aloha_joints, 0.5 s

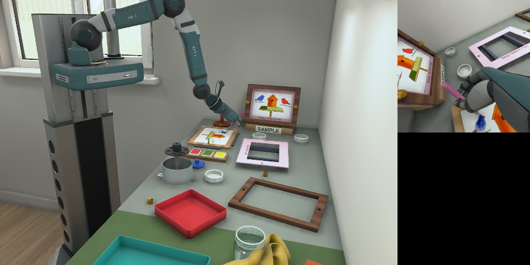R joints -60 65 102 -32 90, 337 550 72, -24 79 -57, 90 -3 -42, 10, tips 15 34 125, 24 58 125, 6 59 125. Torso joints 771. Base. Camera 1226 -539 507, -68 65 -34, 69 72 0
[-1.050, 1.131, 1.782, -0.555, 1.569, 0.10, 0.015, 0.034, 0.125, 0.024, 0.058, 0.125, 0.006, 0.059, 0.125, 0.771, 0.000, 0.000, 0.000]

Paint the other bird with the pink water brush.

[-1.041, 1.089, 1.818, -0.558, 1.571, 0.00, 0.016, 0.040, 0.123, 0.023, 0.056, 0.125, 0.006, 0.057, 0.124, 0.771, 0.000, 0.000, 0.000]
